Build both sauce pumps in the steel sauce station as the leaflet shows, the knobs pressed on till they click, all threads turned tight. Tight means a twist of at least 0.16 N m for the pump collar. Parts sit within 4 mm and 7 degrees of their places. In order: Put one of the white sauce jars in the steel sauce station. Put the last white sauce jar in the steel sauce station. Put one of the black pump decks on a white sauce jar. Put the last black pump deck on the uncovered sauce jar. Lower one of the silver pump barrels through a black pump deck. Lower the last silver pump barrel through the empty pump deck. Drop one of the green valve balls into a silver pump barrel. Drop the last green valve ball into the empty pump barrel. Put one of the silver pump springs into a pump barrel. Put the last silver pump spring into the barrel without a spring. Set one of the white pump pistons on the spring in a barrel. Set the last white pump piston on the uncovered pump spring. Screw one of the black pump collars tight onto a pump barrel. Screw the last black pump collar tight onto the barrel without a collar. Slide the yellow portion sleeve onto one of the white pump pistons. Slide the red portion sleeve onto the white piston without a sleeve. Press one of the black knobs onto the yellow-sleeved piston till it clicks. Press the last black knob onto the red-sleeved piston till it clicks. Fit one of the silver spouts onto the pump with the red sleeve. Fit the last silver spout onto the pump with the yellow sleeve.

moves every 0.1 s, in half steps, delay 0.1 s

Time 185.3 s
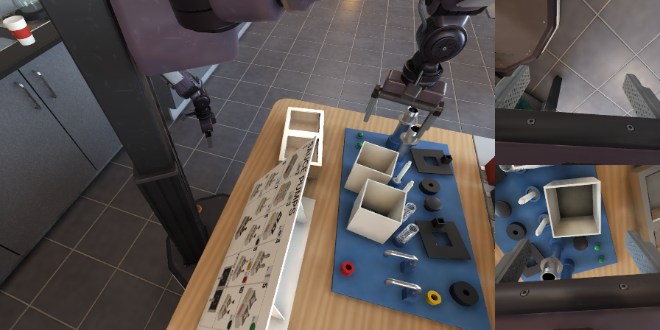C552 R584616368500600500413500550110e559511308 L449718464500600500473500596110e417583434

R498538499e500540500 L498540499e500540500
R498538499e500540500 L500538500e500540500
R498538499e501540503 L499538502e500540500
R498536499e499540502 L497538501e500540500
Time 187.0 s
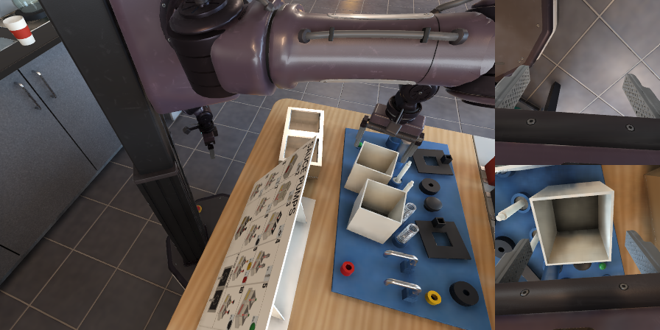C552 R584639367499600500413500550110e559534308 L449736464500600500473500596110e415603434

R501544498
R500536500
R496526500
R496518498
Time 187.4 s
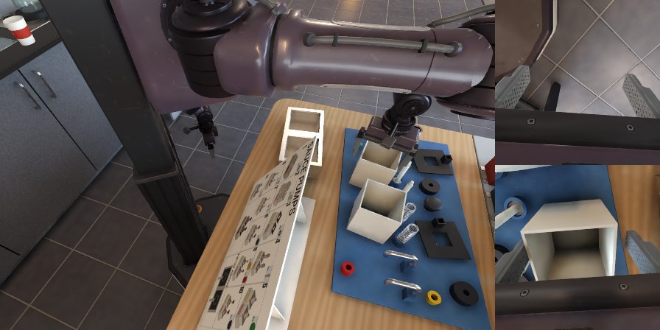C552 R585648367500600500413500550110e560538310 L449736464500600500473500596110e415603434

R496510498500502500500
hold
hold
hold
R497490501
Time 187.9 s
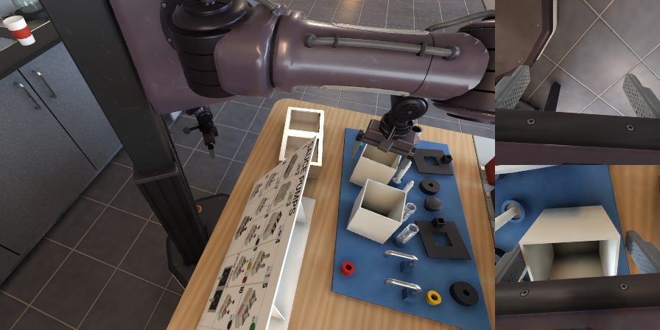C552 R585649367500600500414500551110e560539310 L449736464500600500473500596110e415603434

R497480501
R498462499e497476496
R498448499e495470491
R503446504e495472491
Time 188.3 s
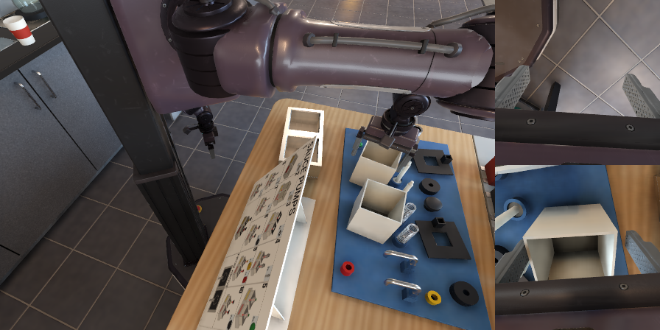C552 R585643367500600500414500551110e560535308 L449736464500600500473500596110e416603434

R507452508e498476504
R517468517500502500500
R522482524500504500500
R518492522
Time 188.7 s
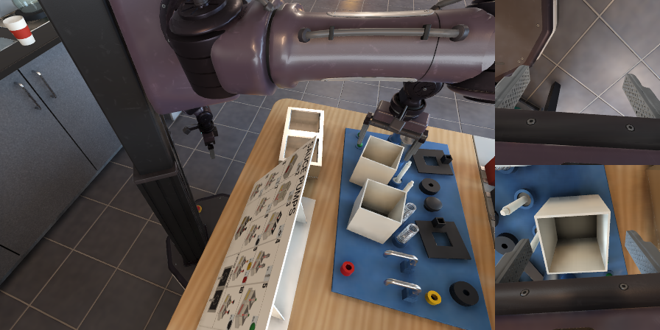C552 R587635369500600500414500551110e559532309 L449736464500600500473500596110e415603434

R513498515500502500500
R506500507
hold
hold
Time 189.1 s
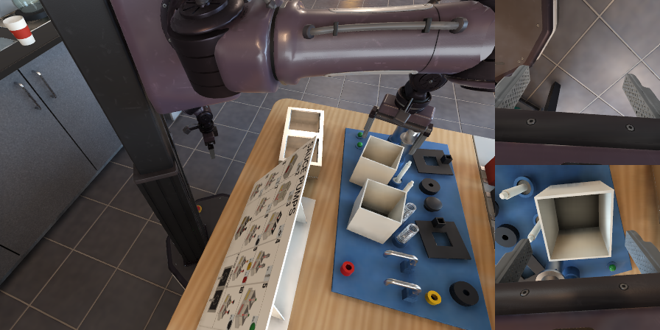C552 R590634373500600500415500553110e561532313 L449736464500600500473500596110e415603434

R498510499
R498524499
R498538499
R499546497
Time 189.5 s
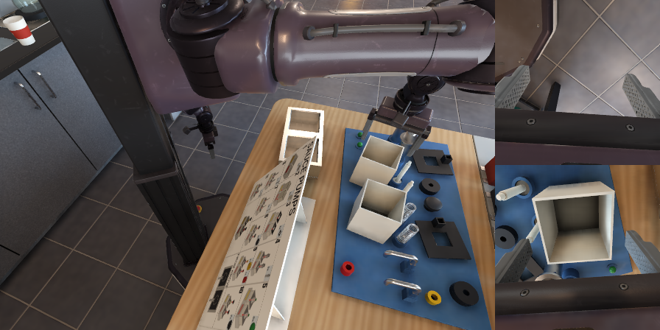C552 R590638373500600500415500553110e561535314 L449736464500600500473500596110e415603434

R499544497
R498536499
R498526499
R498516499e502502510
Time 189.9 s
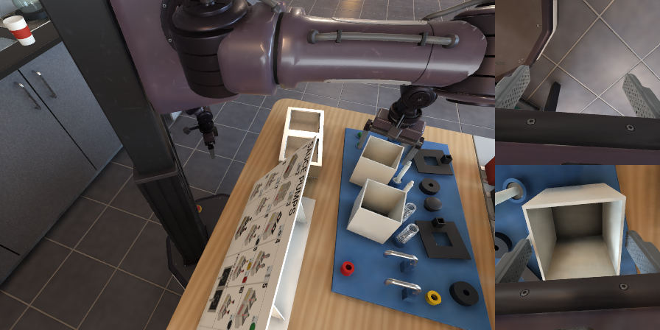C552 R590647373500600500415500553110e562540316 L449736464500600500473500596110e415603434

R498508499e502500505
hold
hold
hold
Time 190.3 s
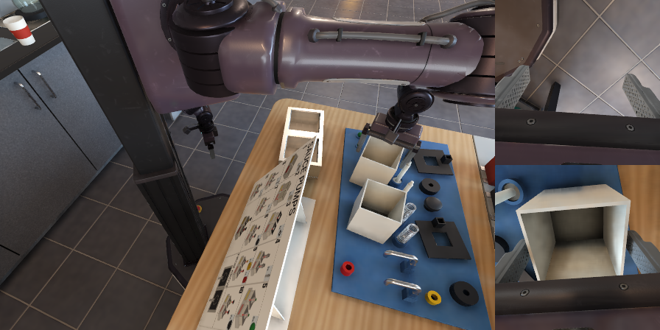C552 R590649373500600500415500553110e562539317 L449736464500600500473500596110e416603434

R498498499500502500478
hold
hold
hold
hold
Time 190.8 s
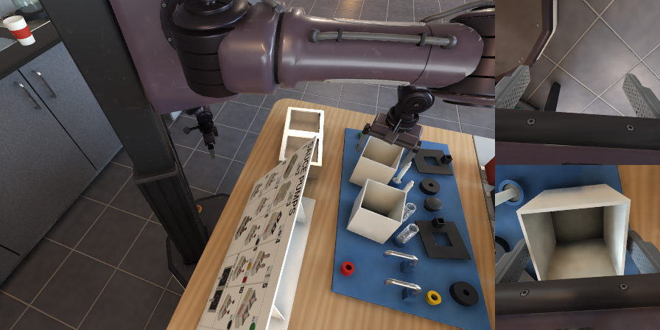C552 R590649373500600500416500554097e562540316 L449736464500600500473500596110e416603434

hold
R498494499
R498486499
R497470501500500500490
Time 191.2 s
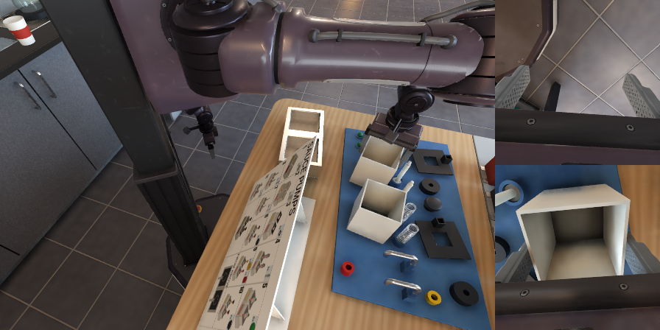C552 R590648372500600500416500553096e562539316 L449736464500600500473500596110e416603434

R497452501
R492438507501498498500
R481432517500496500500
R466438535500492500500e499466515
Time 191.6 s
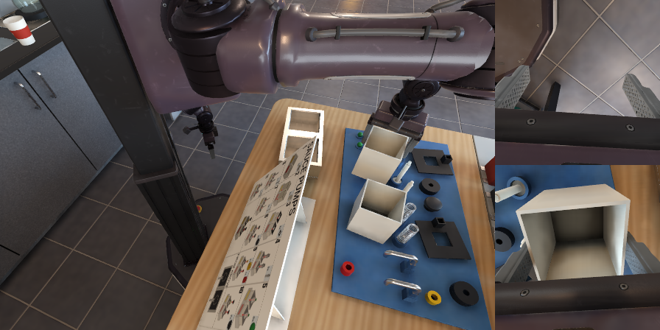C552 R588636374500600500415500552096e561533314 L449736464500600500473500596110e416603434

R449454556500488500500e504472535
R435474573498486499500
R423488588500484500500
R417496591500482500500
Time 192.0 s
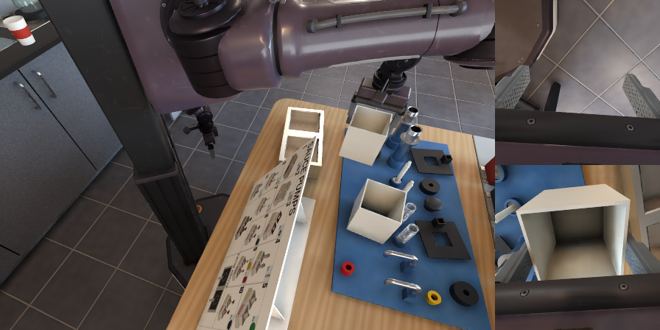C552 R577629387501600500411501545096e562529320 L449736464500600500473500596110e416603434

R415498592500480500500e505502580
R415498592502480501500e499502588
R417498591502482501500e493504590
R423498583500484500500
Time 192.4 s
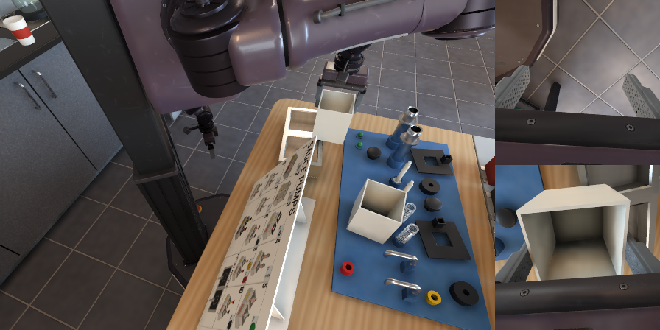C552 R556629410500600500405500530096e562531343 L449736464500600500473500596110e415603434

R434498570500486500500
R451498552502490501500
R468498531502492501500
R482498514
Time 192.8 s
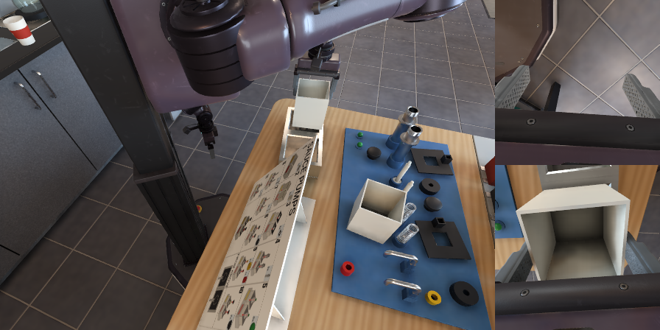C552 R546629422500600500402500522096e559532354 L449736464500600500473500596110e416603434

R494498504
hold
hold
hold
R499510497
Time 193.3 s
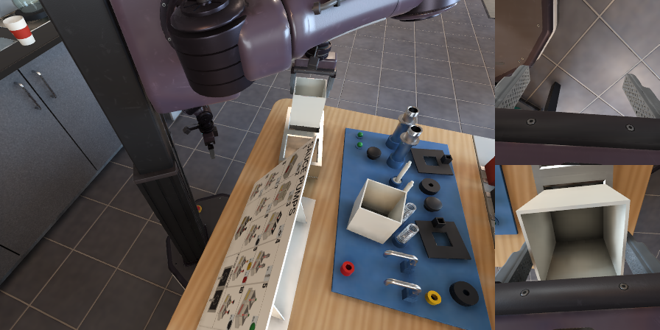C552 R544630423500600500402500521096e558532356 L449736464500600500473500596110e415603434

R500522496
R500524496
R498524495
R497532496e498512508
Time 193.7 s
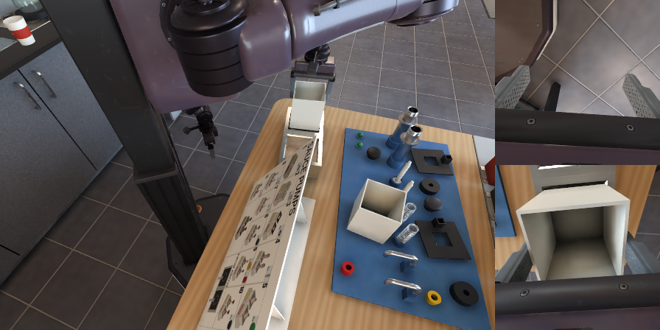C552 R545633423500600500402500521096e558535357 L449736464500600500473500596110e415603434

R499540497
R499544497
R498542499
R499532497
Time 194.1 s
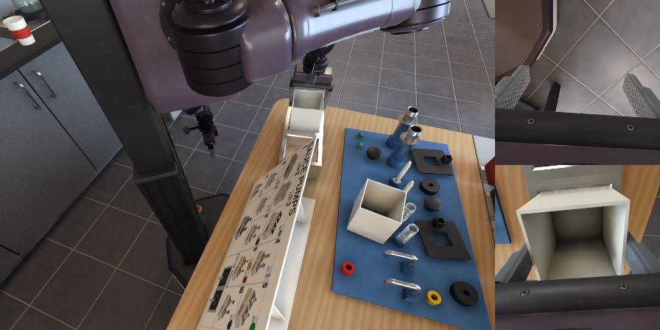C552 R545642423500600500402500521096e558539358 L449736464500600500473500596110e416603434

R499520497
R497510496
hold
hold
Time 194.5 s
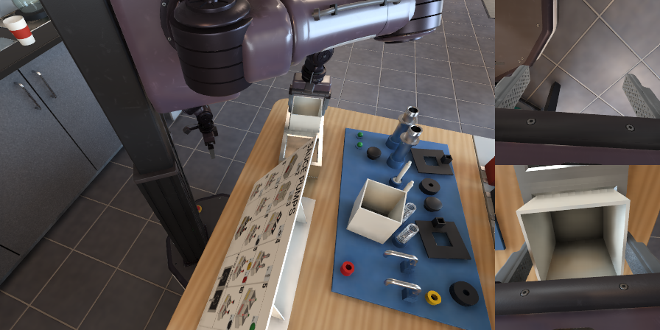C552 R545648423500600500402500521096e558543359 L449736464500600500473500596110e416603434

R499500497500498500514
hold
hold
hold
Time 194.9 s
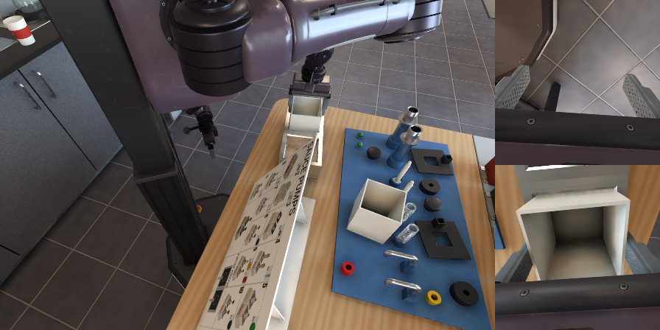C552 R545648423500600500402500520096e558543359 L449736464500600500473500596110e416603434

hold
hold
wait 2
R498494499
R498486499
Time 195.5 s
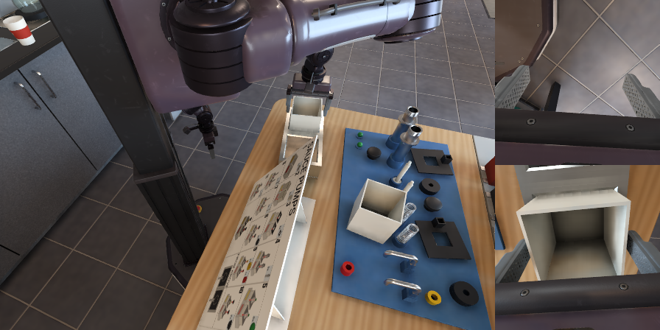C552 R545648423500600500402500520110e558543359 L449736464500600500473500596110e416603434

R499474497
R499458497
R501450494
R501452487500496500500e502464486
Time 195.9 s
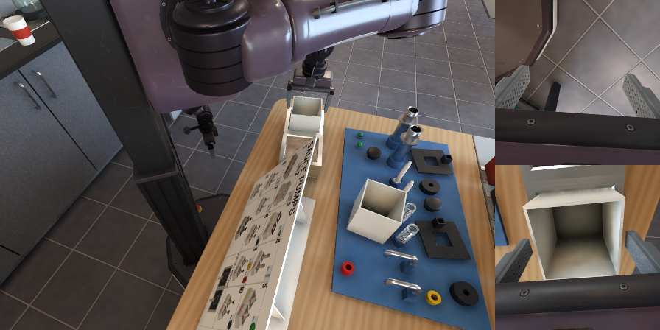C552 R545641423500600500402500520110e558538357 L449736464500600500473500596110e416603434

R506462472500490500500
R516476452500482500500
R524488430500472500500
R532498409500462500500
